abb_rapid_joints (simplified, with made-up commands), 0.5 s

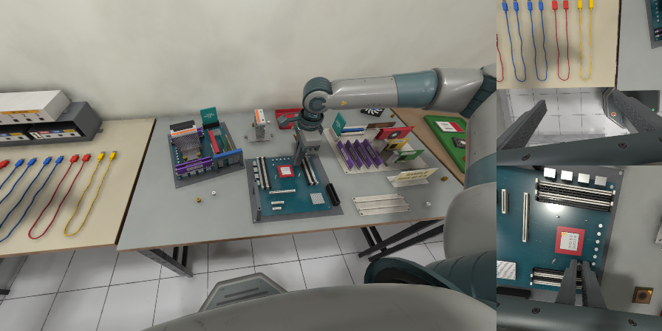R joints 93 53 -104 119 -94 79 -18, 518 -274 40, 0 0 -100, 99 -10 0, 10. L joints -2 116 14 114 -62 89 -151, 426 491 307, 0 0 -100, 3 -100 0, 128. Torso joints 625. Base. Head -12 52. Camera 128 -14 563, 60 -12 -79, -20 -98 0
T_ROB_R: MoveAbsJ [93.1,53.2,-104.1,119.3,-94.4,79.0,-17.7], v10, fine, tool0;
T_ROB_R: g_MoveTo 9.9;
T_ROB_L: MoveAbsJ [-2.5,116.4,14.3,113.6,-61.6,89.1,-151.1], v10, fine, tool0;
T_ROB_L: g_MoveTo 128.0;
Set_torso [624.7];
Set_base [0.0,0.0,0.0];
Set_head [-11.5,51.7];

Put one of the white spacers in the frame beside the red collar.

T_ROB_R: MoveAbsJ [91.5,53.0,-104.6,118.9,-96.0,77.9,-17.5], v30, fine, tool0;
T_ROB_R: g_MoveTo 0.0;
